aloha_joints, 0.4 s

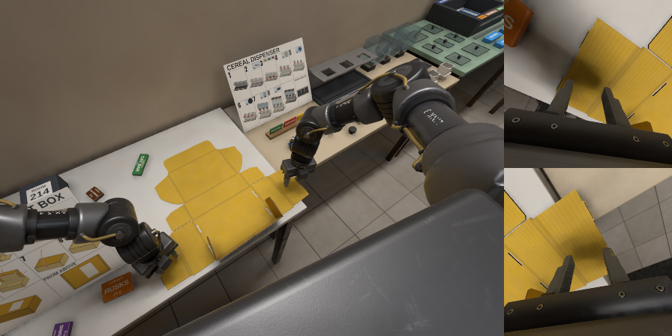R joints 73 38 -123 76 -42 -1 -42, 497 -363 37, 0 6 -100, -12 -99 -6, 46. L joints 71 16 -125 97 -48 -24 18, 396 130 38, 2 -5 -100, 50 -86 6, 46. Torso joints 896. Base. Camera 116 -30 801, 53 -23 -81, -40 -92 0
[1.231, 0.272, -2.177, 1.694, -0.844, -0.415, 0.317, 0.42, 1.266, 0.664, -2.148, 1.334, -0.739, -0.024, -0.736, 0.42, 0.896, 0.000, 0.000, 0.000]

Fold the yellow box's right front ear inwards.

[1.237, 0.338, -2.168, 1.684, -0.817, -0.378, -0.087, 0.42, 1.281, 0.639, -2.193, 1.218, -0.712, 0.093, -1.102, 0.42, 0.895, 0.000, 0.000, 0.000]
